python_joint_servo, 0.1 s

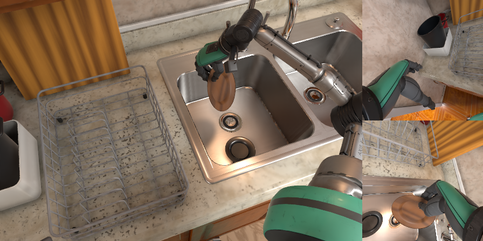R joints -43 72 69 103 84 -83 -13, 370 -535 285, -17 -11 -98, 97 12 -19, 0, tips 14 43 122, 19 55 124, 4 56 123, -12 55 120, -27 55 108. L joints 121 42 -77 113 83 -98 70, 443 103 452, 0 0 -100, -100 0 0, 96, tips 15 12 123, 21 -106 124, 4 -106 125, -13 -107 122, -28 -104 102. Torso joints 240. Camera 220 -18 914, 23 -47 -85, -90 -43 -1
right.servo_j([-0.749, 1.260, 1.212, 1.805, 1.466, -1.456, -0.220])
right.gripper.move(0.000)
right.move_thumb(0.014, 0.043, 0.122)
right.move_index(0.019, 0.055, 0.124)
right.move_middle(0.004, 0.056, 0.123)
right.move_ring(-0.012, 0.055, 0.120)
right.move_little(-0.027, 0.055, 0.108)
left.servo_j([2.112, 0.735, -1.341, 1.981, 1.443, -1.717, 1.215])
left.gripper.move(0.096)
left.move_thumb(0.015, 0.012, 0.123)
left.move_index(0.021, -0.106, 0.124)
left.move_middle(0.004, -0.106, 0.125)
left.move_ring(-0.013, -0.107, 0.122)
left.move_little(-0.028, -0.104, 0.102)
torso.move(0.240)

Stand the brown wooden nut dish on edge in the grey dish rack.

right.servo_j([-0.707, 1.349, 1.235, 1.831, 1.449, -1.478, -0.017])
right.move_thumb(0.022, 0.071, 0.107)
right.move_index(0.020, 0.036, 0.115)
right.move_middle(0.005, 0.049, 0.120)
right.move_little(-0.028, 0.055, 0.108)
